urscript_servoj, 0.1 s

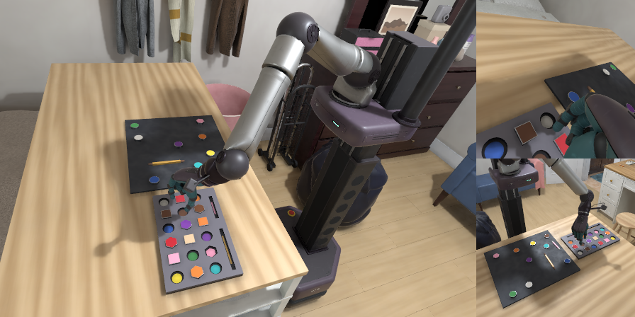R joints -13 69 23 69 101 -58 -45, 678 164 956, 16 5 -99, 52 -85 4, 29, tips 15 17 125, 15 77 126, 6 44 74, -10 39 65, -22 39 57. Torso joints 852. Base. Camera 787 699 1591, -34 -69 -64, -93 33 14
servoj([-0.2184, 1.2052, 0.3928, 1.2079, 1.7646, -1.0131, -0.7922])
rq_move(179)
set_thumb([0.015, 0.017, 0.125])
set_index([0.015, 0.077, 0.126])
set_middle([0.006, 0.044, 0.074])
set_ring([-0.010, 0.039, 0.065])
set_little([-0.022, 0.039, 0.057])
set_torso([0.852])
set_base([0.000, 0.000, 0.0000])

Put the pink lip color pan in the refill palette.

servoj([-0.1098, 1.1071, 0.3618, 1.4130, 1.7043, -0.9209, -0.7607])
set_thumb([0.015, 0.016, 0.125])
set_ring([-0.010, 0.040, 0.066])
set_little([-0.021, 0.039, 0.059])
